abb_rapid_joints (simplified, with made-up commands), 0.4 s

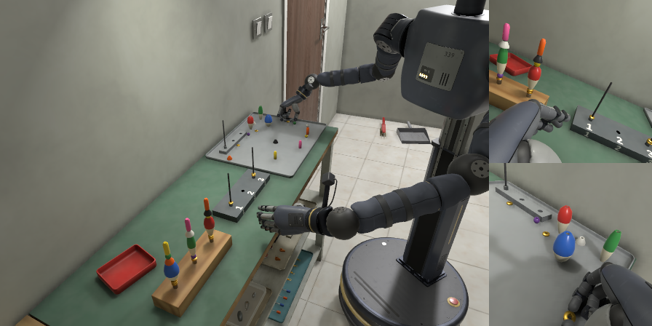R joints -44 31 49 87 86 -45 -20, 235 -617 1, 24 28 -93, 83 -56 4, 3, tips 18 32 106, 18 58 108, 6 43 73, -10 40 65, -21 39 59. L joints 55 15 -57 40 121 -50 -19, 665 15 111, -30 -79 -54, -92 38 -4, 96, tips 15 12 123, 21 -106 124, 4 -106 125, -12 -107 122, -28 -104 102. Torso joints 804. Base. Camera 1077 660 755, -36 -76 -54, -89 46 -5
T_ROB_R: MoveAbsJ [-44.1,30.8,49.4,87.3,86.0,-44.9,-20.2], v10, fine, tool0;
T_ROB_R: g_MoveTo 3.4;
T_ROB_R: Set_thumb [18.0,32.3,106.4];
T_ROB_R: Set_index [18.3,58.0,107.8];
T_ROB_R: Set_middle [6.5,43.4,73.2];
T_ROB_R: Set_ring [-10.1,40.4,65.3];
T_ROB_R: Set_little [-21.1,39.1,58.5];
T_ROB_L: MoveAbsJ [55.1,15.3,-56.5,39.8,120.7,-49.5,-18.8], v10, fine, tool0;
T_ROB_L: g_MoveTo 96.0;
T_ROB_L: Set_thumb [15.1,12.0,123.1];
T_ROB_L: Set_index [21.1,-105.7,124.2];
T_ROB_L: Set_middle [4.0,-106.2,125.3];
T_ROB_L: Set_ring [-12.5,-106.9,121.5];
T_ROB_L: Set_little [-28.1,-104.4,102.2];
Set_torso [803.8];
Set_base [0.0,0.0,0.0];

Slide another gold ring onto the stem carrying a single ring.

T_ROB_R: MoveAbsJ [-45.8,31.1,50.7,89.6,85.7,-45.9,-17.7], v40, fine, tool0;
T_ROB_R: g_MoveTo 0.2;
T_ROB_R: Set_thumb [18.0,35.3,104.4];
T_ROB_R: Set_index [19.3,53.0,105.8];
T_ROB_R: Set_middle [6.5,43.5,68.7];
T_ROB_R: Set_ring [-10.0,40.3,60.9];
T_ROB_R: Set_little [-21.0,39.1,55.3];
T_ROB_L: MoveAbsJ [55.1,15.3,-56.5,39.9,120.7,-49.6,-18.8], v10, fine, tool0;
